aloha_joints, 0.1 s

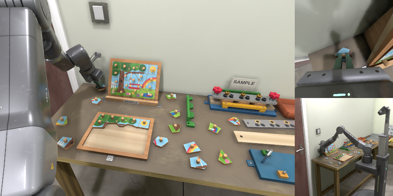R joints -25 62 64 -26 38 60, 751 193 841, 39 -12 -91, -28 -96 0, 10. Torso joints 449. Base. Camera 27 -186 1331, 79 12 -60, 16 -99 2
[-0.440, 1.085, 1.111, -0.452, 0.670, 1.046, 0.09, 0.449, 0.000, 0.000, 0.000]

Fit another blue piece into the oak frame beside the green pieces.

[-0.448, 1.041, 1.099, -0.452, 0.755, 1.114, 0.00, 0.449, 0.000, 0.000, 0.000]
